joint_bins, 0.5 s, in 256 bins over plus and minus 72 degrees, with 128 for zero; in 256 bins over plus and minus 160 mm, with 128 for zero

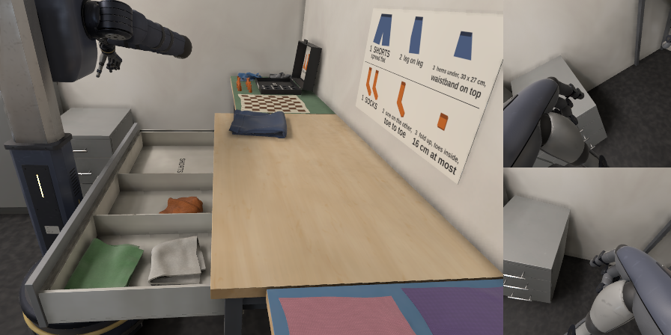R joints 68 33 -82 124 33 -83 105, 480 -7 305, 6 37 -93, 99 -15 0, 72, tips 15 -12 123, 15 106 124, 6 43 74, -10 40 66, -21 39 60. L joints 62 71 -74 127 58 -48 62, 471 189 304, -5 -37 -93, -99 13 0, 72, tips 15 12 123, 15 -106 124, 6 -44 74, -10 -40 66, -21 -39 60. Torso joints 762. Base. Camera -1117 -624 624, 89 -5 -45, -3 -100 4

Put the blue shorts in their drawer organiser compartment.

128 128 128 128 128 128 128 190 128 128 128 128 128 128 128 128 128 128 128 128 128 128 128 128 128 128 128 128 128 128 191 128 128 128 128 128 128 128 128 128 128 128 128 128 128 128 128 135 128 123
